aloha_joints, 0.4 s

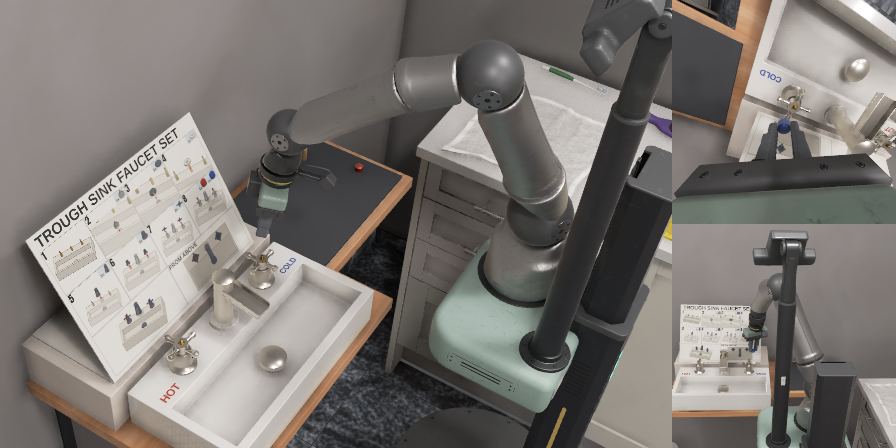R joints -65 24 -44 113 26 41 -23, 468 239 209, 16 9 -98, -50 87 0, 18. Torso joints 541. Camera -207 1254 1382, 33 -64 -69, -85 -52 7
[-1.141, 0.417, -0.767, 1.976, 0.461, 0.722, -0.402, 0.16, 0.541]

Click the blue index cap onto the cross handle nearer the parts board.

[-1.149, 0.451, -0.722, 1.999, 0.493, 0.665, -0.385, 0.00, 0.541]
